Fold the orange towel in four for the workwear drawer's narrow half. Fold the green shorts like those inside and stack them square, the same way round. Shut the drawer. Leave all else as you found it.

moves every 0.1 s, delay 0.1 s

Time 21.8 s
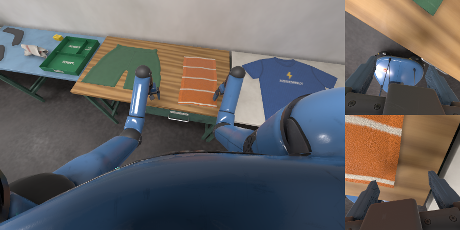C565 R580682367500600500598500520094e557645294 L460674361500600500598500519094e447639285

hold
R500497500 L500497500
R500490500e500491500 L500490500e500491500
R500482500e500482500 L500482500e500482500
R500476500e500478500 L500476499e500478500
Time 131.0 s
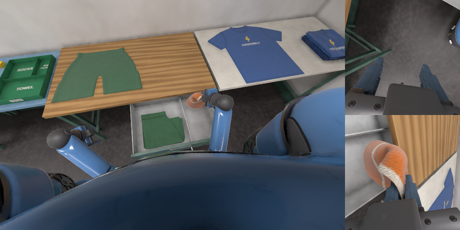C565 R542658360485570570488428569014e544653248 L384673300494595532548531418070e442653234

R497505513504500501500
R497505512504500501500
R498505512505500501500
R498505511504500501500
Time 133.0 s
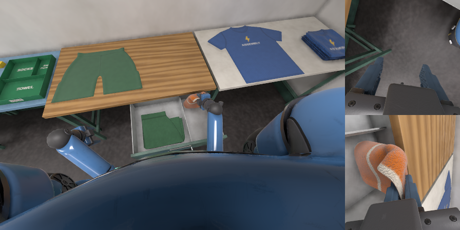C565 R540678369484561577489421560013e544653244 L384673300494595532548531418070e442653234

R503509488496500499500
R503509488496501498500
R502509488496500498500
R502509487496500498500
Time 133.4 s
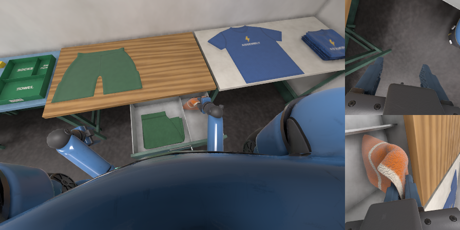C565 R542682364486565574488424564013e544652241 L384673300494595532548531418070e442653234

R503508487495500498500
R502508488495500499500
R502509488495500499500
R503509487496500498500
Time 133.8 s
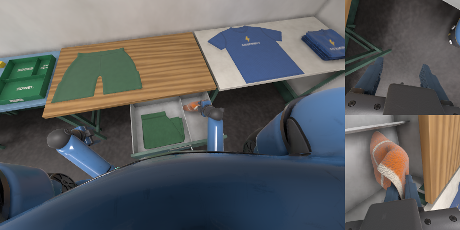C565 R542686358487570570487429569013e543651238 L384673300494595532548531418070e442654234

R503508487496500498500
R502507488496500498500
R502506490496500498500
R502504493497500499500
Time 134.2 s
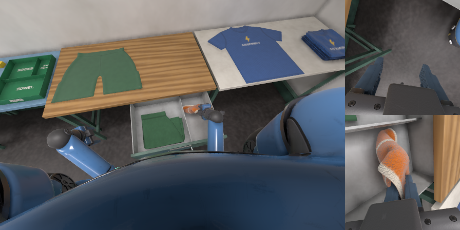C565 R544690353489575566485433573013e543651235 L384673300494595532548531418070e442653234

R501503495498500500500
hold
hold
hold
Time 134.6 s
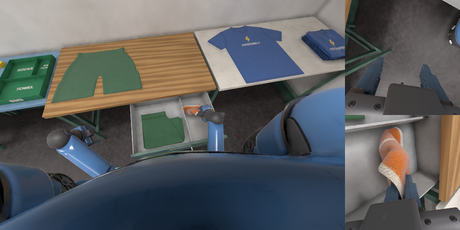C565 R544691350490576564484436575013e543650233 L384673300494595532548531418070e442653234

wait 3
R501501498499500499500
R501503496498500499500
R501505493497500499500
R502507491495501498500
R502509490495501497500
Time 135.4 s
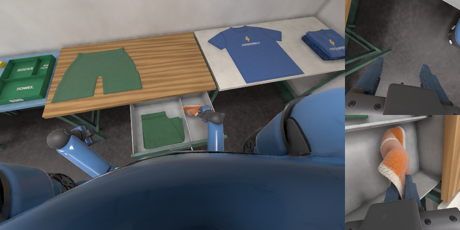C565 R544693349490578562484437576013e543650233 L384673300494595532548531418070e442653234

R502510489494500497500
R502511488494500498500
R502510489494501498500
R502510489494501497500
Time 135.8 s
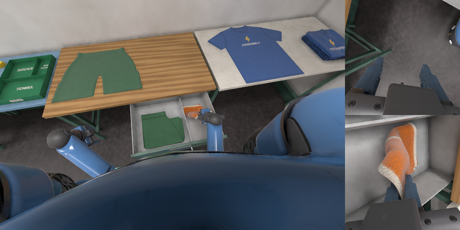C565 R545697344494583556482444581013e543650232 L384673300494595532548531418070e442653234

R502511489494500497500
R502511489494500498500
R502511490494500498500
R502511490495501497500
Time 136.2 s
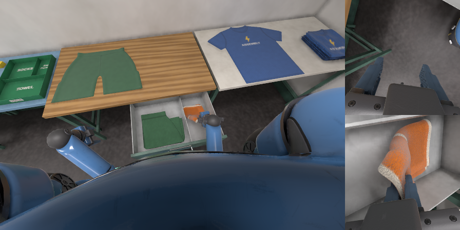C565 R546702339497587549481452586013e544650231 L384673300494595532548531418070e442653234

R502511490495501497500
R502511490495500498500
R502511491496500498500
R502511491496501498500
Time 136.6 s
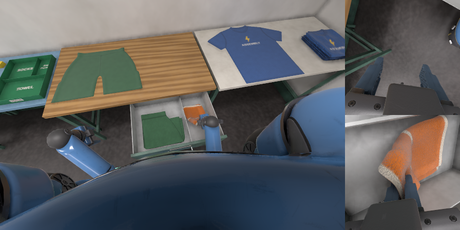C565 R547707335501591542480459589013e544649230 L384673300494595532548531418070e442653234

R502511490496501498500
R502512491497500498500
R501512491497500498500
R501512491496500498500
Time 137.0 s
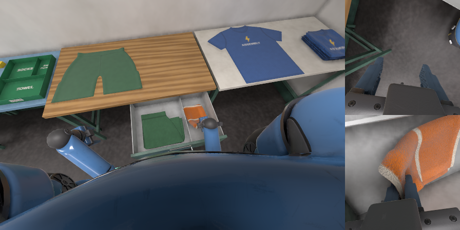C565 R548712331503592538479464591013e545649229 L384673300494595532548531418070e442653234

R502512492496501498500
R502511493496501498500
R501509494497500498500
R501507495498500499500
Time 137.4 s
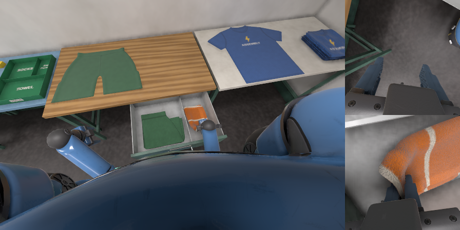C565 R548717328506594533479469593013e545649229 L384673300494595532548531418070e442653234

R501505496498500499500
hold
hold
hold
